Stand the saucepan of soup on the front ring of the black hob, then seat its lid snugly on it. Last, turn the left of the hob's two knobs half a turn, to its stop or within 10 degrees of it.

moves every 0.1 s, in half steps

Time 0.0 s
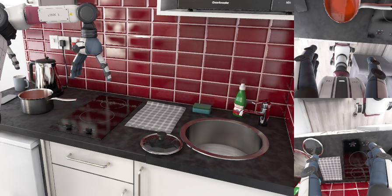C520 R446570506500600500406500535126t500425645i523574647m500574647r477574647e368522497 L339571549500600500594500465126t500576645i523426647m500426647r477426647e261523540

Rt500501500i500499500m500499500r500499500
R497502504498502502500t500509500i500491500m500491500r500491500
R490506513497508504500t500512500i500488500m500488500r500488500
R480514531495516511500t500511499i500489499m500489499r500489499
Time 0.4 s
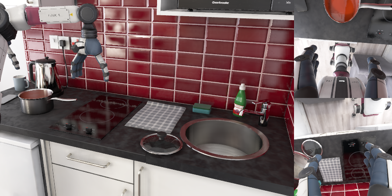C520 R445571507498600498408498539112t500434646i523563647m500563647r477563647e368523497 L339571549500600500594500465126t500576645i523426647m500426647r477426647e261523540

R466522549492524519500t500508499i500490499m500490499r500490499
R455530564491532525500t500507500i500489500m500489500r500489500
R447536577488540530500t500506500i500488500m500488500r500488500e515522522
R441538582486544532500t500507500i500488500m500488500r500488500e525510509
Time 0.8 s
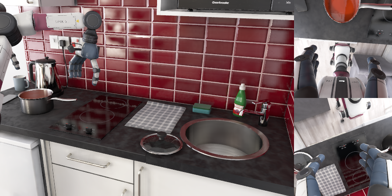C520 R436576520481598494419488558094t500441645i523552647m500552647r477552647e370528503 L339572549500600500594500465126t500576645i523426647m500426647r477426647e261523540

R440538584486544534500t500507500i500488500m500488500r500488500e532502498
R438540584488544534500t500508499i500488500m500488500r500488500e538500495
R438540584488546534500t500509499i500488500m500488500r500488500e542502495
R440540584488546534500t500510500i500490500m500490500r500490500e544504495
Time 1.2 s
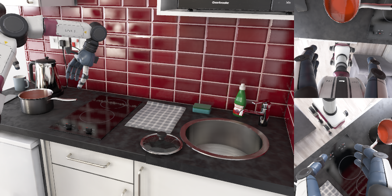C520 R420586539454588494451480585068t500450645i523536647m500536647r477536647e377529503 L339572549500600500594500465126t500576645i523426647m500426647r477426647e261523540

R439538582488546534500t500511500i500495500m500495500r500495500e542508499
R437538582488546534500t500511500i500496500m500496500r500496500e540510499
R437540582488546534500t500511500e533518508
R438540584488546534500t500502500
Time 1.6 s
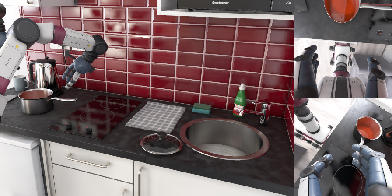C520 R407594557434575504486482597052t500462645i523532647m500532647r477532647e386532504 L339572549500600500594500465126t500576645i523426647m500426647r477426647e261523540

R438540584488546532500t500510499i500493499m500493499r500493499
R437544580488544532500t500505500i500499500m500499500r500499500
R437552574490544531500t500502500
R443558563489540528500t500501500i500503500m500503500r500503500e487526524
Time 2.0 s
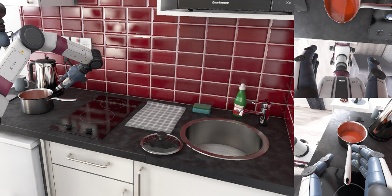C520 R393604574422559520519493598046t500466645i523530646m500530646r477530646e386538510 L339571549500600500594500465126t500576645i523426647m500426647r477426647e261523540

R451558548491534523500t500501500i500502500m500502500r500502500e485524522
R464548533494526517500e488518516
R476532521497516510500
R487518512499508506500
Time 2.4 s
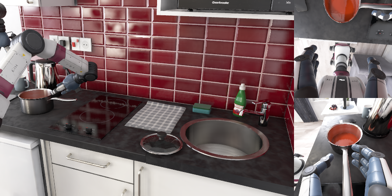C520 R386612580420552529535500594046t500467645i523531646m500531646r477531646e384543514 L339572549500600500594500465126t500576645i523426647m500426647r477426647e261524540

R497504504500504502500
hold
hold
hold
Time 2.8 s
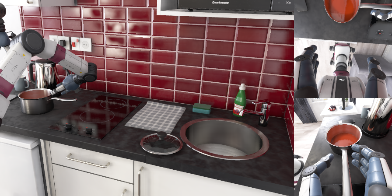C520 R386612580420552531536500593046t500467645i523531646m500531646r477531646e384543514 L339571549500600500594500465126t500576645i523426647m500426647r477426647e261524540

R500502500
R498502498
R496510500
R492520503
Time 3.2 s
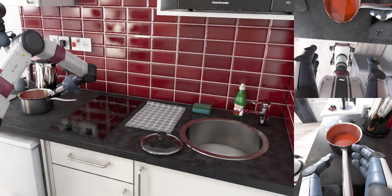C520 R385614580420552531536500593046t500467645i523531646m500531646r477531646e384543514 L339571549500600500594500465126t500576645i523426647m500426647r477426647e261524540

R486536502
R482546502
R484544502500498500500
R490536501
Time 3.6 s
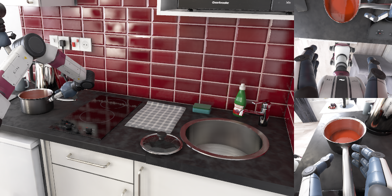C520 R382623581420552530535500594046t500467645i523531646m500531646r477531646e384546516 L339571549500600500594500465126t500576645i523426647m500426647r477426647e261524540

R496528500e497516510
R498520500
hold
hold
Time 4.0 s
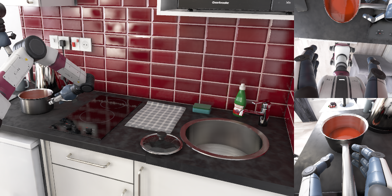C520 R382626581420552530535500594046t500467645i523531646m500531646r477531646e384549518 L339571549500600500594500465126t500576645i523426647m500426647r477426647e261524540

Rt500505500i500495500m500495500r500495500
R500502500
Rt500505500
Rt500505500i500495500m500495500r500495500
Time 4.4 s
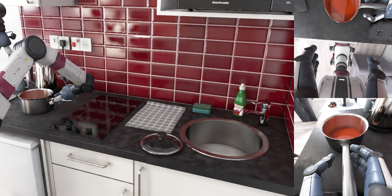C520 R382626581420552530535500594037t500471645i523526646m500526646r477526646e384549518 L339571549500600500594500465126t500576645i523426647m500426647r477426647e261524540

Rt500505500i500496500m500496500r500496500
Rt500505500i500496500m500496500r500496500
Rt500505500i500496500m500496500r500496500
Rt500505500i500496500m500496500r500496500
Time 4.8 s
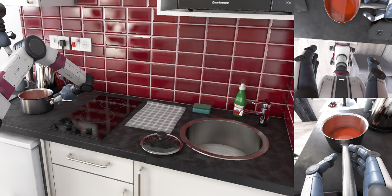C520 R382626581420552530535500594028t500476645i523522646m500522646r477522646e384549518 L339571549500600500594500465126t500576645i523426647m500426647r477426647e261524540

Rt500505500i500496500m500496500r500496500
Rt500505500i500496500m500496500r500496500
Rt500505500i500496500m500495500r500496500
Rt500505500i500501500m500501500r500496500
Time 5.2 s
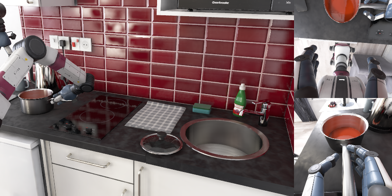C520 R382626581420552530535500594018t500482645i523518647m500518647r477517646e384549518 L339571549500600500594500465126t500576645i523426647m500426647r477426647e261524540

Rt500505500i500501500m500501500r500496500
Rt500505500r500496500
Rt500505500r500496500
Rt500505500r500496500
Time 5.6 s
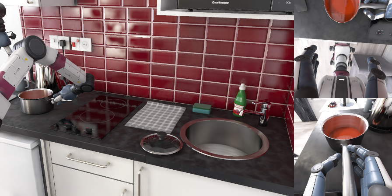C520 R382626581420552530535500594014t500488645i523519647m500519647r477512646e384549518 L339571549500600500594500465126t500576645i523426647m500426647r477426647e261524540

Rt500505500r500495500
Rt500505500r500495500
Rt500505500r500495500
Rt500503500r500495500
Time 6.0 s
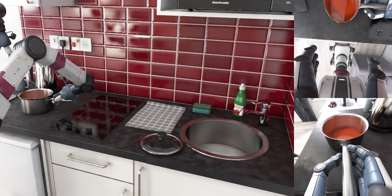C520 R382626581420552530535500594009t500493645i523519647m500519647r477507647e384549518 L339571549500600500594500465126t500576645i523426647m500426647r477426647e261524540

Rt500503498i500498499m500497499r500499499
Rt500510494i500493498m500493498r500496497
Rt500518489i500488496m500488496r500492495
Rt500518489
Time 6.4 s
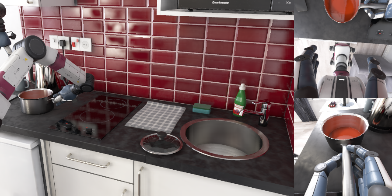C520 R382626581420552530535500594002t500497643i523518646m500516646r477501643e384549518 L339571549500600500594500465126t500576645i523426647m500426647r477426647e261524540

Rt500514492m500491497r500496498
R502494500t500512493m500493498r500499500
R502486500
R502474500t500514492m500492497
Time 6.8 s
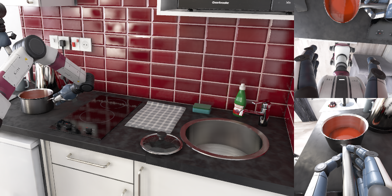C520 R382625581420552530535501594002t500497643i523516646m500516646r477499642e383548518 L339572549500600500594500465126t500576645i523426647m500426647r477426647e261524540

R500468500t500516490i500489496m500490496r500498499
R498470500t500518488i500492497m500488495r500497498
R500478500t500518488i500495498m500486495
R502484498t500518489i500496499m500485495r500497499
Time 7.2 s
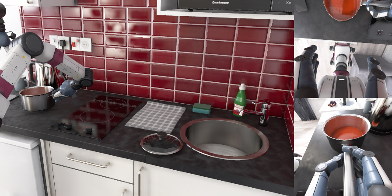C520 R382621581421554529535501594000t500500642i523506642m500518646r477496641e382545516 L339571549500600500594500465126t500576645i523426647m500426647r477426647e261524540

R502488498505500509500
Rr500498500
R502496500505500509500m500484494r500498500
R502498500505500509500t500515490i500499500r500497499
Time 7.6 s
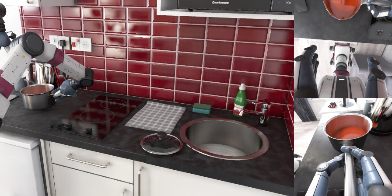C520 R382620581420553529535501594000t500503641i523504641m500517646r477495641e383545516 L339571549500600500594500465126t500576645i523426647m500426647r477426647e261524540

Rm500484494
Ri500499500
R500496498505500507500
R505492495503502510500
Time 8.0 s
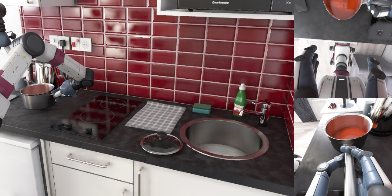C520 R382620581420552530535500594000t500503641i523503641m500517646r477494641e383545516 L339571549500600500594500465126t500576645i523426647m500426647r477426647e261524540

R513488490501504510500
R526484483499506512500t500516489i500499500r500498500e509496491
R537482473497510512500e515492488
R552486461499516512500e523480477
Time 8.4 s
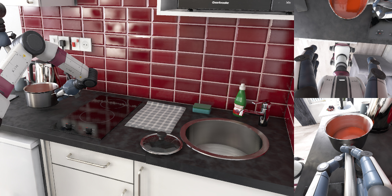C520 R388617577420551533541505591000t500503641i523502641m500517646r477495642e384544515 L339571549500600500594500465126t500576645i523426647m500426647r477426647e261523540

R565492452501524510500e535474470
R574496445503528508500e532470466
R575498440503530508500e534470464
R575496440505530507500e540472461
